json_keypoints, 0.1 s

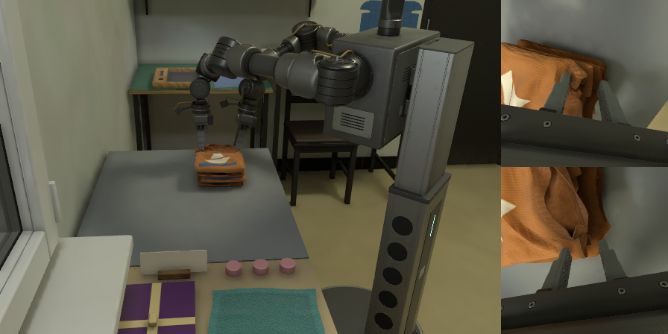R 537 49 94, 6 29 -96, 70 -70 -16, 40. L 631 145 96, -9 10 -99, 69 -72 -14, 40. Base. Camera -447 1311 770, 53 -73 -43, -80 -60 3
{"right": {"points": [529.5, 14.2, 208.7, 516.5, 69.7, 98.9, 558.0, 27.9, 89.1]}, "left": {"points": [641.3, 132.0, 215.3, 651.0, 123.1, 92.3, 610.1, 165.9, 100.5]}, "base": [0.0, 0.0, 0.000]}

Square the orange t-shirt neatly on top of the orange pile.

{"right": {"points": [529.8, 12.8, 212.5, 516.8, 68.3, 102.7, 558.2, 26.5, 92.9]}, "left": {"points": [642.3, 131.3, 218.1, 651.9, 122.5, 95.1, 611.0, 165.2, 103.3]}}
